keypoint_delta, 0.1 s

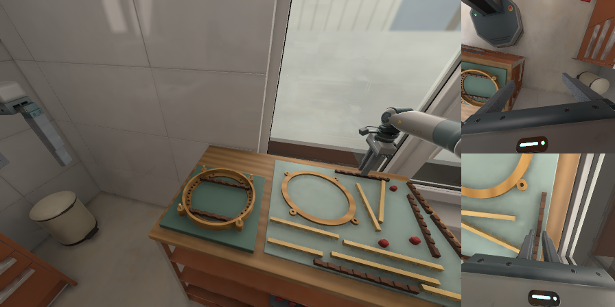R 601 514 571, 0 100 0, 29 0 96, 21. L -453 241 301, 0 100 0, -100 0 -7, 128. Base. Camera 561, 0 59 81, 100 0 0

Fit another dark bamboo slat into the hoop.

R500518501501500500500500500 L500500500 B500500500
